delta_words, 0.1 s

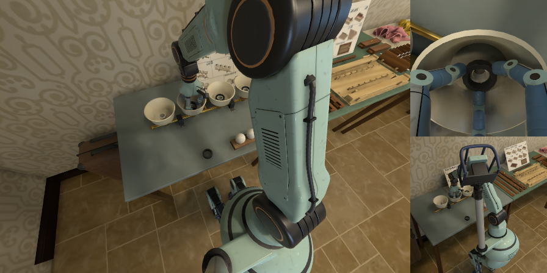R -63 515 454, 0 100 0, -95 0 -31, 41, tips 0 -27 146, 26 14 146, -25 15 146. Base. Head -22 62. Camera 625, 0 88 47, 100 0 0

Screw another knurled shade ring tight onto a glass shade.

R down 2 cw 28 close 15t500514495i483490493m517489493 B500500500
